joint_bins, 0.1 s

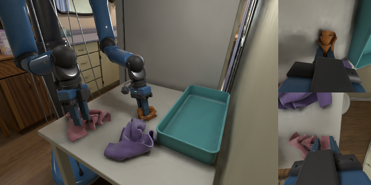R joints 4 -11 119 -3 -95 -15, 410 -252 878, 22 -6 -97, 17 -98 10, 33. L joints -28 16 77 -3 -77 100, 538 -19 821, 27 -8 -96, 91 -30 28, 15. Torso joints 732. Base. Camera 824 -530 1218, -47 76 -45, 85 53 0

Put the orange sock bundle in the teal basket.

128 128 128 128 128 128 90 127 124 142 125 124 130 22 128 128 128 128
